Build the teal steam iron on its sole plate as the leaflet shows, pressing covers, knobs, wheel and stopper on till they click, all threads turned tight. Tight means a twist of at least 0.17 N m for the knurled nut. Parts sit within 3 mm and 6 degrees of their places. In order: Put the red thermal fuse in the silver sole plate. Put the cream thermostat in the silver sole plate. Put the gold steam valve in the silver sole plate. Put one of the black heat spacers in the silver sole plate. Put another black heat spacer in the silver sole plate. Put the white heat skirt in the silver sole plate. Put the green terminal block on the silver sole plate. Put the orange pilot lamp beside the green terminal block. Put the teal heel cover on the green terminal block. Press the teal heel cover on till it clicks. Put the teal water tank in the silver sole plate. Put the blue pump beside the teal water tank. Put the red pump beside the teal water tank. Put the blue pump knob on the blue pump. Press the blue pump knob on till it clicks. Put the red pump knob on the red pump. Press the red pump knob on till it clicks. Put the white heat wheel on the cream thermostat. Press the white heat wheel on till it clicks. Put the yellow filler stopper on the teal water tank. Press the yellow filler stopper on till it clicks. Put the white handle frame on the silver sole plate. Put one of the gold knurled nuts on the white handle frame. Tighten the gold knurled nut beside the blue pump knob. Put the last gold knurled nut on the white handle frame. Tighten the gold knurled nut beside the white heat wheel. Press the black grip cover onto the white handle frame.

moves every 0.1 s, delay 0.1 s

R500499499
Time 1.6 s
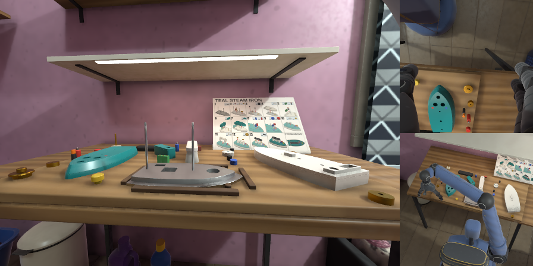C505 R403489289500600500400500506152t500408677i515590678m485590678e515440270 E503505

R500498499
R500496499e500497501
R500493499e500493500
R500489499e499489499
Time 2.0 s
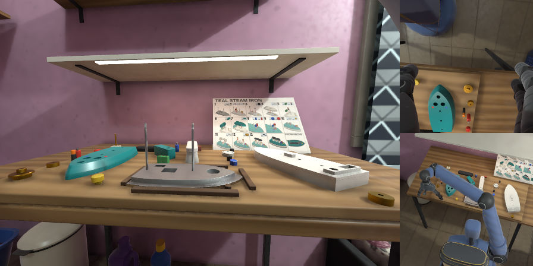C505 R403489289500600500400500506152t500408677i515590678m485590678e515441270 E503505

R500486499e500486500
R500483499e500483501
R500480499e500481501
R500477499e501480502
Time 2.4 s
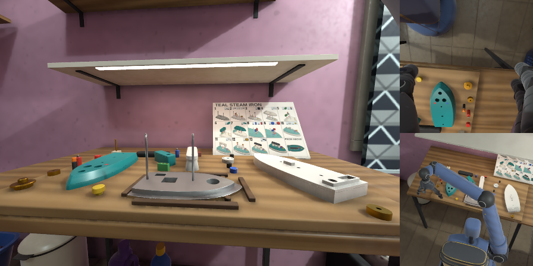C505 R403489289500600500400500506152t500408677i515590678m485590678e515441270 E503505

R501474499e502480505
R501474499e502480505
R500475499e501479503
R500478499e499479500
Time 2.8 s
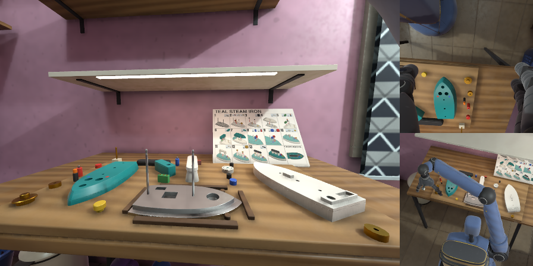C505 R403487289500600500400500506152t500408677i515590678m485590678e516440272 E503505

R500478499e499479500
R500478499e500479501
R500477499e500479501
R500479499e499479500
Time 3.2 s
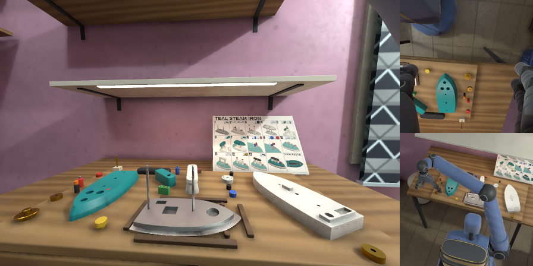C505 R403487289500600500400500506152t500408677i515590678m485590678e516442272 E503505

R500478498e499479500
R500477498e500479501
R500478499e500479501
R500479499e499479500
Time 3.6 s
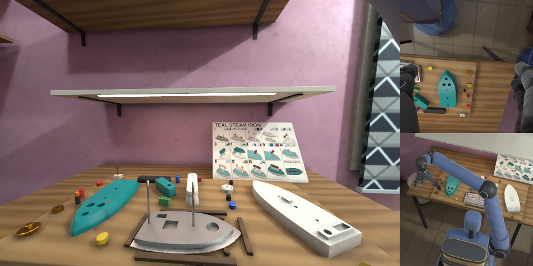C505 R403487289500600500400500506152t500408677i515590678m485590678e516440272 E503505

R500478499e500479501
R500478499e500479501
R500478499e500479501
R500479499e499479500
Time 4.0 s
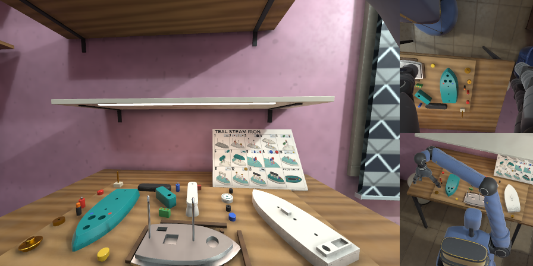C505 R403487289500600500400500506152t500408677i515590678m485590678e515442272 E503505

R500478499e500479501
R500477499e500479501
R500478498e500479501
R501479498e500479500
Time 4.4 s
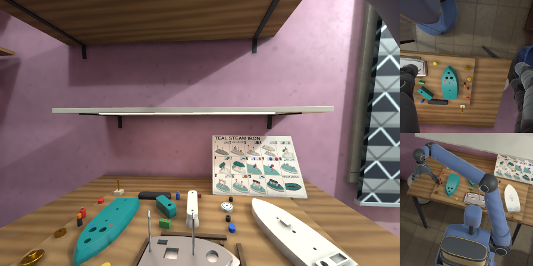C505 R403487289500600500400500506152t500408677i515590678m485590678e515442272 E503505

R500478499e500480501
R500477499e500480502
R500479499e500479501
R500478499e500479501
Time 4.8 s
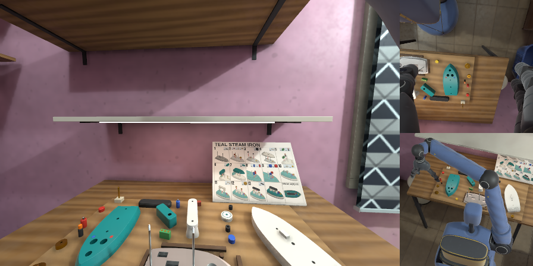C505 R403487289500600500400500506152t500408677i515590678m485590678e515440271 E503505

R500478499e500479500
R501478499e500479501
R501478498e500479501
R500478498e500479501
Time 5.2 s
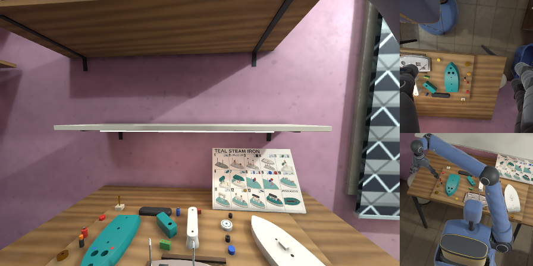C505 R404487289500600500400500505152t500408677i515590678m485590678e516440271 E503505

R500478499e499479501
R500478499e499479501
R500478499e500479501
R500478498e500480501
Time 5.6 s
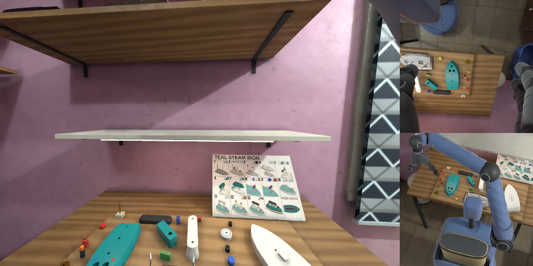C505 R403487289500600500400500505152t500408677i515590678m485590678e515442271 E503505

R500478498e500480501
R500479499e500480501
R500479499e499480501
R500479499e499479501
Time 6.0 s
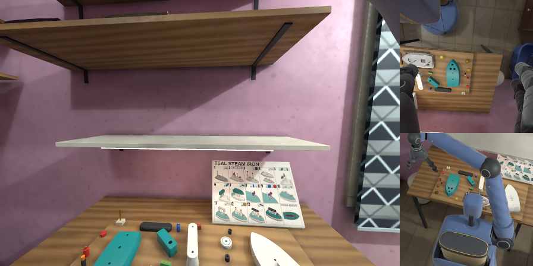C505 R403487289500600500400500506152t500408677i515590678m485590678e515440271 E503505

R500480499e499478499
R500482498e498478496
R500485498e498481496
R500489498e499487499
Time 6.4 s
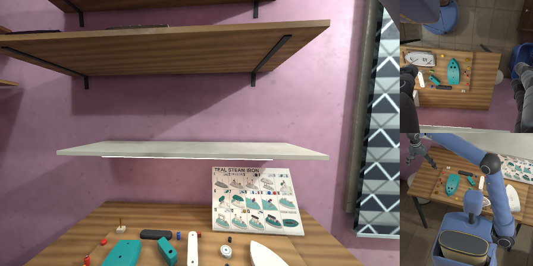C505 R403489289500600500400500506152t500408677i515590678m485590678e515440270 E503505

R501493499e500494502
Re501498503
R500497499
hold
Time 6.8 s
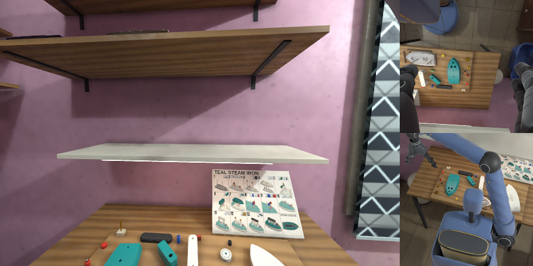C505 R403489289500600500400500506152t500408677i515590678m485590678e515440270 E503505

hold
hold
R501499499 E500504
E500523
E500554
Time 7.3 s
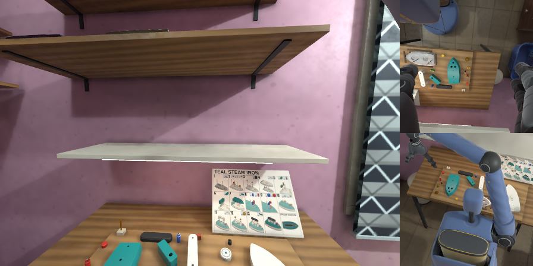C506 R403489289500600500400500506152t500408677i515590678m485590678e515440270 E503506

E500588
E500613
E500622
E500613
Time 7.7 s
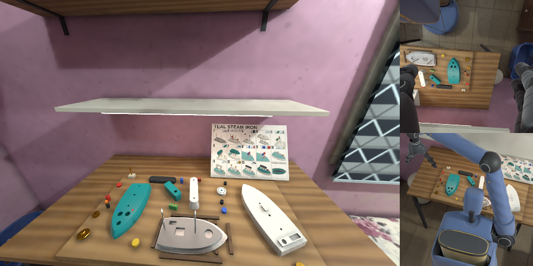C526 R404480290500600500400500506152t500408677i515590678m485590678e515432271 E503527

E500588
hold
hold
hold
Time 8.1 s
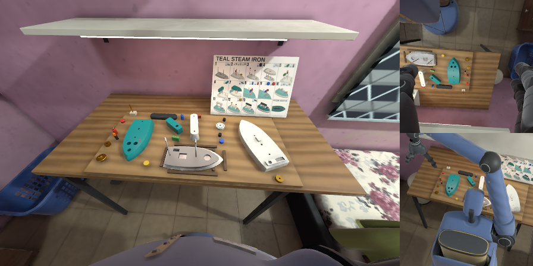C547 R404473293500600500400500506152t500408677i515590678m485590678e515424274 E503547

hold
hold
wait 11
R500497498t500506500i500494500m500494500e501499498
R500496498t500512500i500488500m500488500e501498496
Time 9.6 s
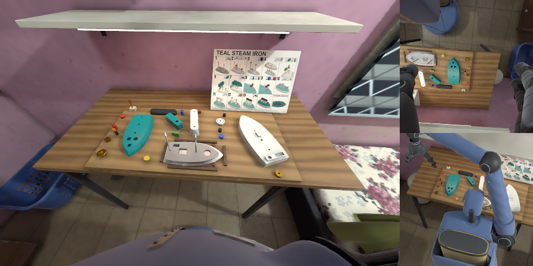C548 R404473293500600500400500506152t500408677i515590678m485590678e515424274 E503548

Rt500511500i500489500m500489500e501498497
Rt500509499i500490499m500490499
R500499499t500507499i500490499m500490499
Rt500506500i500489500m500489500
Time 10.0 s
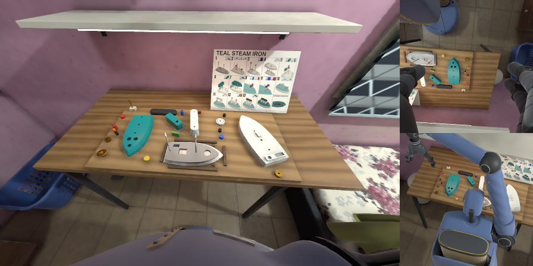C548 R404472293500600500400500506133t500421677i515577678m485577678e515424273 E503548

Rt500506500i500488500m500488500
Rt500507500i500488500m500488500
R500499498t500508500i500488500m500488500
R500498497t500508500i500488500m500488500
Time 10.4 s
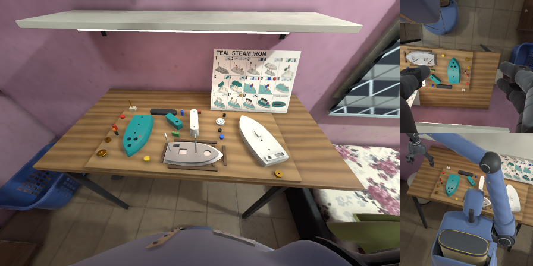C548 R404472293500600500400500506110t500430677i515562678m485562678e515424273 E503548

Rt500508500i500488500m500488500
Rt500509500i500488495m500488495
Rt500510500i500488489m500488489
Rt500510500i500487483m500487483
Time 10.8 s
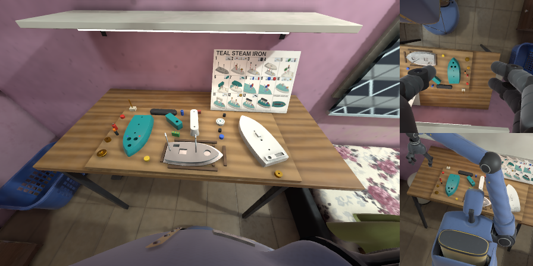C548 R404472293500600500400500506085t500440677i515547677m485547677e515424273 E503548

Rt500510499i500489487m500489487
Rt500512492i500490493m500490493
Rt500512487i500492498m500492498 B499501499
Rt500512484 B496507496
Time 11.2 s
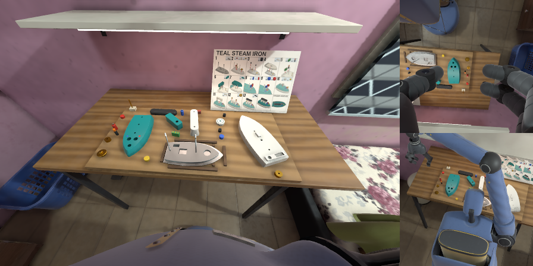C548 R404472293500600500400500506052t500456672i515530660m485530660e515424273 E503548

Rt500511489 B491517490
Rt500509495 B486527484
Rt500507499i500499500m500499500 B481537478
Rt500498503 B476546473
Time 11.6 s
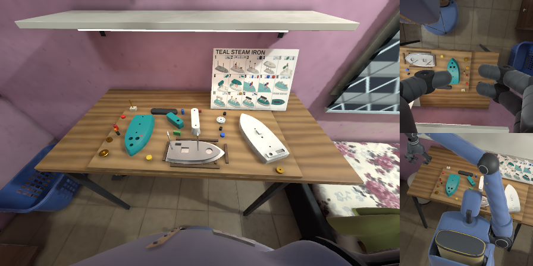C548 R403471292500600500400500506036t500468659i515526660m485526660e514424272 E503548

Rt500498501 B473552469
Rt500503499 B471557467
B470560465
B470560465
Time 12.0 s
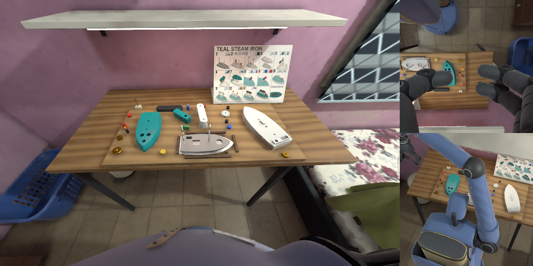C548 R404472293500600500400500506033t500471659i515526660m485526660e513424271 E503548

B470558466
B472555468
B475549471
B479541476
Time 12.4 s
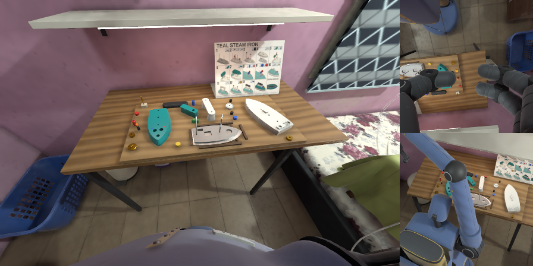C548 R404472293501600500400501506030t500473659i515526660m485526660e514424272 E503548

B483532481
B488522487
B494511494
hold
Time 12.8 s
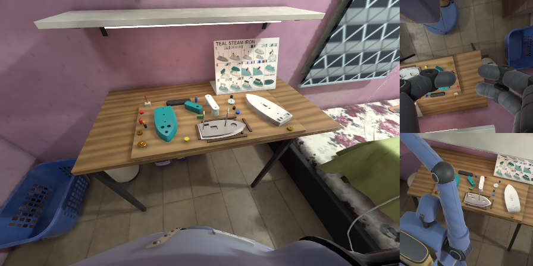C548 R404472293501600500400501506030t500473659i515526660m485526660e517424273 E503548

hold
hold
hold
hold
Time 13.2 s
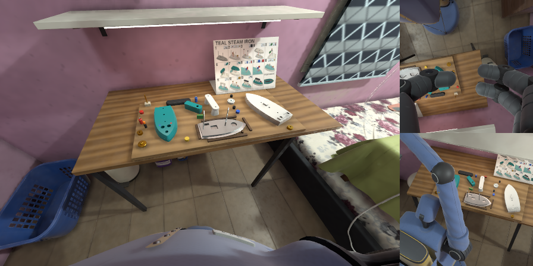C548 R404472293500600500400500506030t500473659i515526660m485526660e515424273 E503548

hold
hold
R504502497497506499500t500499500i500501500m500501500
R506505494494513499500
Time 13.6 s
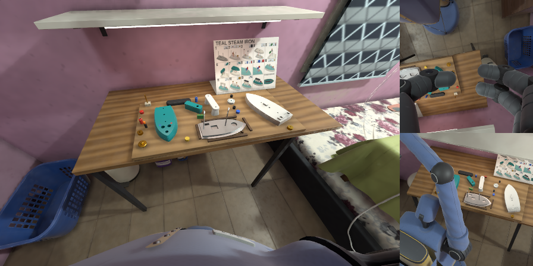C548 R404472293501600500400501507030t500473659i515526660m485526660e516424274 E503548

R509508493492519498500
R510509493490523498500
R509510496490524498500
R508512499490525498500
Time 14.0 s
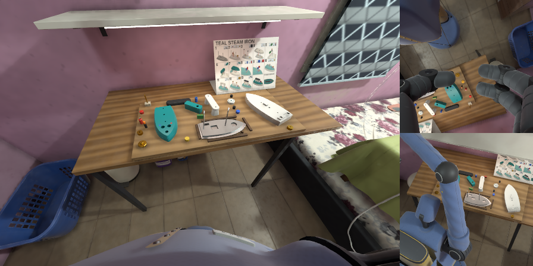C548 R407476290501599487407506535032t500472659i515526660m485526660e523423278 E503548

R507513501490525499500
R507514504491525499500
R507515508492526499500
R507516511493526499500
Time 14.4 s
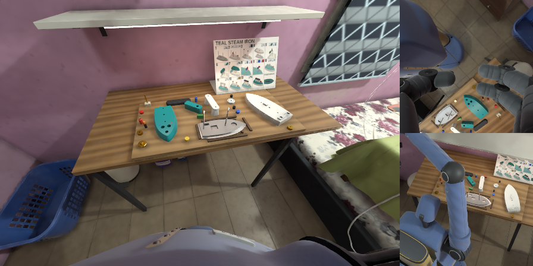C548 R410482291497596474426515565032t500472659i515526660m485526660e530421278 E503548

R507518515493526499500
R508519519494526499500
R510522524495526499500
R511523527496526500500e517493487
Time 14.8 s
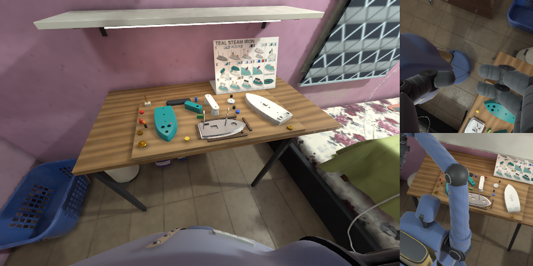C548 R413489297488594467452523585032t500472659i515527660m485526660e535420276 E503548

R513525532497527500500e523494491
R516528536498527499500e527496498
R520531541499527499500e532498504
R523533544500526499500e534501509
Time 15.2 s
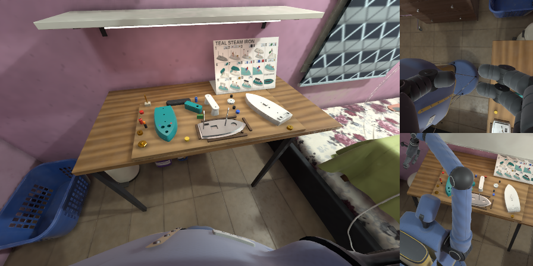C548 R419502314475592469493530595032t500472659i515527660m485527660e548418276 E503548

R526532545502525499500e535503513
R528532545503524499500e535506518
R530532544504522498500e535509523
R531532543504520498500e533513528
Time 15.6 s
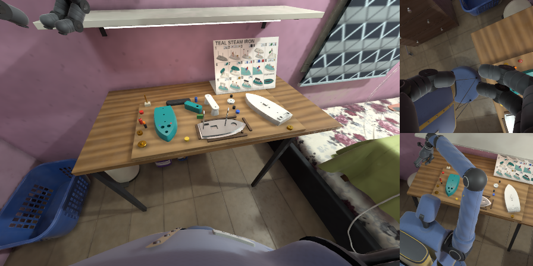C548 R431516333467592480527530592032t500472659i515527660m485527660e563421285 E503548

R532531543504518498500e532516531
R533531542505517497500e526515526
R535531541505516497500e522514522
R535530539505515497500e518512517
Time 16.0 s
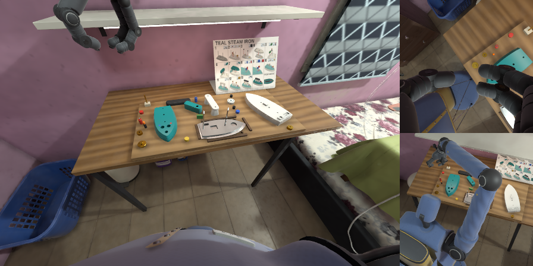C548 R446530352466594493551525582032t500472659i515527660m485527660e576428296 E503548

R536530539505514496500e518514519
R537530539506513496500e515512516
R538531538506512496500e514511515
R538530537505511496500e516514519
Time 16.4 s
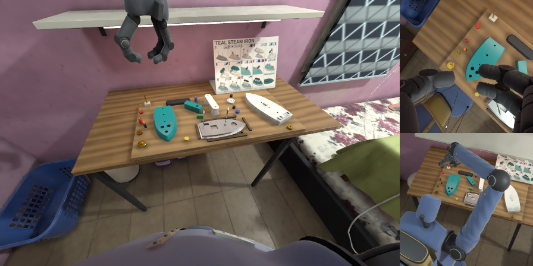C548 R460542367469595504566519573032t500472659i515527660m485527660e582432302 E503548

R539531537505510496500e513514518
R539532537506510496500e508511513
R538531536506509495500e512517519
R538531535506508495500e514521524
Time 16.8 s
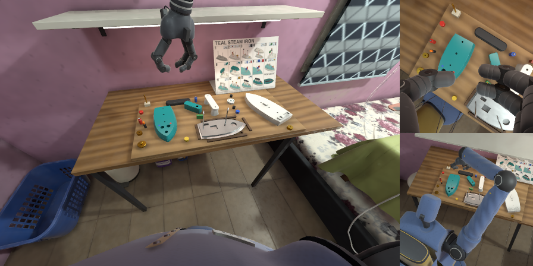C548 R478556383475596515577511563032t500472659i515527660m485527660e588437308 E503548

R539533536505507495500e510518521
R538534535505506495500e511521523
R536535536506505495500e514527527
R534536536506504495500e517534531
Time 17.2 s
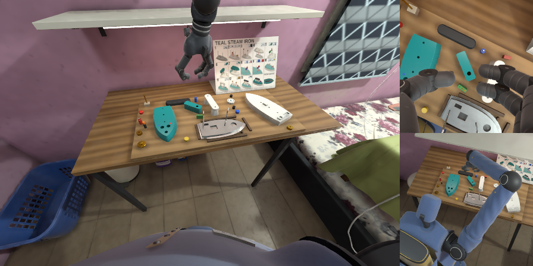C548 R495570399483596523584502555032t500472659i515527660m485527660e594446317 E503548

R532536536505504496500e515536531
R529537536505503496500e510533528
R523536534505502496500e510538530
R517535531504501497500e508538530
